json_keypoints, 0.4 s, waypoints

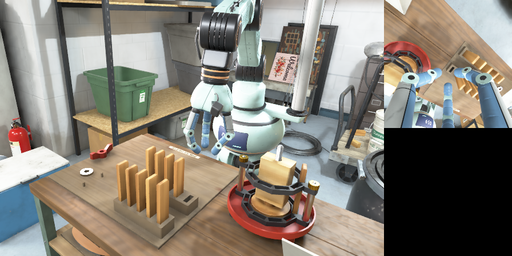R 630 211 255, 8 -1 -100, 14 -99 3, 29, tips 0 -23 147, 19 11 147, -19 11 147. Base. Camera 1121 528 549, -74 -54 -39, -60 80 4
{"arm": {"points": [620.3, 212.4, 374.3, 626.9, 234.8, 254.1, 633.9, 186.5, 255.4], "thumb": [0.0, -22.6, 146.8], "index": [19.3, 11.4, 146.6], "middle": [-19.3, 11.2, 146.7]}, "base": [0.0, 0.0, 0.000]}

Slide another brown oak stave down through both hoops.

{"arm": {"points": [680.3, 123.8, 310.8, 695.7, 157.8, 194.1, 697.1, 108.5, 190.4], "thumb": [0.0, -22.9, 146.7], "index": [19.2, 12.2, 146.2], "middle": [-19.4, 11.2, 146.6]}, "base": [0.1, 0.1, 0.000]}
